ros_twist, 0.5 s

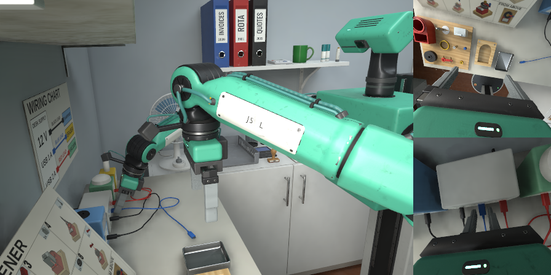R 819 -180 47, 44 1 -90, -1 -100 -1, 25. L 622 213 257, 0 0 -100, 0 -100 0, 110. Base. Camera 720 683 523, -21 -93 -29, -97 23 -3

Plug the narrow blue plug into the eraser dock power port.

right_twist: {linear: {x: -0.062, y: 0.003, z: 0.054}, angular: {x: 0.00, y: 0.02, z: 0.03}}
right_gripper: {position: 0.025}
left_twist: {linear: {x: 0.000, y: 0.000, z: 0.000}, angular: {x: 0.00, y: 0.00, z: 0.00}}
left_gripper: {position: 0.110}
cmd_vel: {linear: {x: 0.000, y: 0.000}, angular: {z: 0.000}}
